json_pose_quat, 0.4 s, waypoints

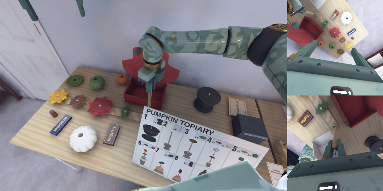R 479 -149 1049, 1 0 -100, 60 -80 0, 15. L 554 97 1336, -1 0 -100, 0 100 0, 110. Base. Head -15 50. Camera 110 -19 1474, 61 -16 -77, -26 -97 0
{"right": {"position": [0.479, -0.149, 1.049], "rotation": [0.000, 0.949, 0.317, 0.004], "gripper": 0.015}, "left": {"position": [0.554, 0.097, 1.336], "rotation": [0.003, 0.000, -1.000, 0.000], "gripper": 0.110}, "base": [0.000, 0.000, 0.000], "head": [-0.261, 0.880]}

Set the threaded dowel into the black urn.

{"right": {"position": [0.473, -0.294, 1.093], "rotation": [0.003, 0.978, 0.208, 0.004], "gripper": 0.007}}
